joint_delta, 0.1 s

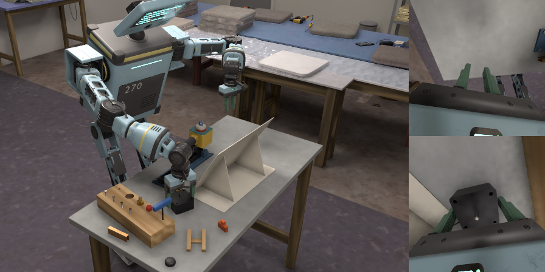R joints 101 20 -101 46 -87 73 -141, 642 -239 28, 0 -1 -100, -22 -97 1, 92. L joints 96 76 -80 130 84 -88 45, 361 338 146, 1 0 -100, -16 -99 0, 29. Torso joints 452. Base. Camera 1638 -1111 1042, -62 62 -48, 70 71 2

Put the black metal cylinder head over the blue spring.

R500500500500500500500482 B500500500
